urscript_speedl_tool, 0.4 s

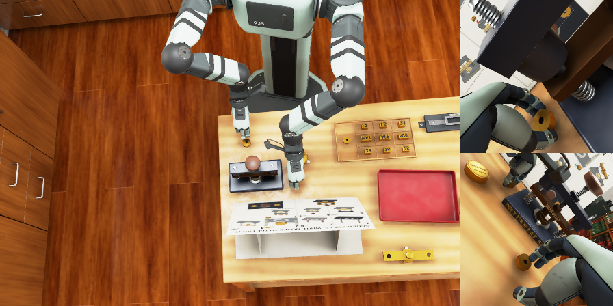R -125 1580 629, 0 100 0, -1 0 -100, 38, tips 12 14 104, 20 65 105, 5 65 105, -8 34 56. L 33 1622 449, 0 100 1, -11 -1 99, 27, tips 13 -19 105, 20 -59 105, 6 -59 105, -8 -36 47. Base. Camera 1637, -11 94 32, 99 11 0

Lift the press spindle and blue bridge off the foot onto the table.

speedl(in_tool([0.002, -0.001, -0.003, 0.00, 0.00, 0.00]), a=5) # right
rq_move(135) # right
set_thumb([0.000, 0.000, 0.000]) # right
set_index([0.000, 0.000, 0.000]) # right
set_middle([0.000, 0.000, 0.000]) # right
set_ring([0.000, 0.000, 0.000]) # right
speedl(in_tool([0.000, 0.000, 0.000, 0.00, 0.00, 0.00]), a=5) # left
rq_move(134) # left
set_thumb([0.000, 0.007, 0.000]) # left
set_index([0.000, -0.007, 0.000]) # left
set_middle([0.000, -0.010, 0.000]) # left
set_ring([0.000, 0.005, 0.018]) # left
set_base([0.000, 0.000, 0.000])
